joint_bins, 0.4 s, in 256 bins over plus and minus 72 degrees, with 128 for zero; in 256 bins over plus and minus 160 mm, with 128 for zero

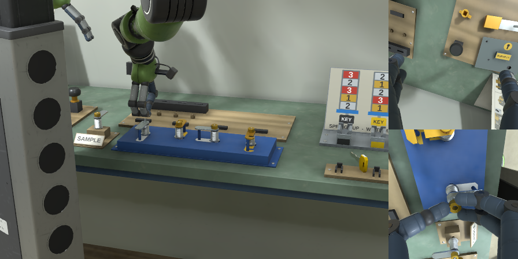R joints -60 -27 103 -27 -49 -131, 222 -38 69, -7 -3 -100, -91 -41 8, 7, tips 0 -12 129, 12 11 130, -12 12 131. L joints 14 -30 130 -31 -110 -77, 243 297 216, 8 -12 -99, -57 81 -15, 126, tips 0 75 145, 12 -74 147, -12 -74 147. Torso joints 833. Base. Camera -737 -1037 552, 70 62 -35, 65 -76 -1

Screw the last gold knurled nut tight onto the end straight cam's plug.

128 129 125 127 130 129 0 128 128 128 128 128 128 128 128 128 128 128 128 128 128 128 255 128 128 128 128 128 128 128 128 128 128 128 128 128
